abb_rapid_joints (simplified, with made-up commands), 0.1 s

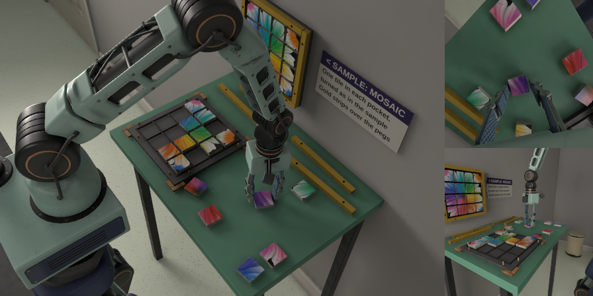R joints 23 48 10 112 -20 22 -63, 457 -118 34, -1 0 -100, -90 43 0, 54. Torso joints 438. Base. Camera -58 -628 1035, 39 53 -75, 80 -60 0
MoveAbsJ [23.4,48.2,9.7,111.7,-20.1,21.9,-62.6], v10, fine, tool0;
g_MoveTo 54.0;
Set_torso [438.1];
Set_base [0.0,0.0,0.0];

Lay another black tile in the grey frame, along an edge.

MoveAbsJ [23.2,49.1,9.3,111.5,-20.3,21.1,-62.4], v50, fine, tool0;
Set_base [-0.2,-0.1,0.0];
